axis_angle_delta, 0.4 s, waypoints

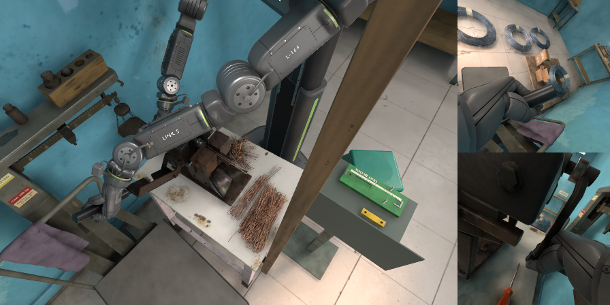R 464 -89 36, 4 36 -93, 93 34 17, 0, tips 12 34 105, 18 41 105, 3 41 105, -10 42 102, -24 44 92. L 773 146 272, 89 -34 -29, -11 -80 60, 0, tips 13 -37 103, 20 -41 105, 4 -40 104, -11 -38 102, -23 -71 92. Base. Camera 590 526 925, -27 -42 -87, -82 57 -2

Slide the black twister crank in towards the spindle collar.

right position: -0.3 1.2 -0.3; rotation: -0.86 -0.51 0.02 1.8; thumb: 0.1 0.4 -0.2; index: 0.0 -0.1 0.0; middle: 0.0 -0.1 0.0; ring: 0.0 0.0 0.1; little: 0.0 0.0 -0.1
left position: -0.1 -0.4 0.3; rotation: -0.01 -0.67 0.74 0.8; thumb: 0.4 -1.1 -0.4; index: -0.4 1.3 -0.6; middle: 0.0 0.2 -0.1; ring: 0.0 0.0 0.0; little: 0.0 0.2 0.0
base: 0.0 0.0 0.0
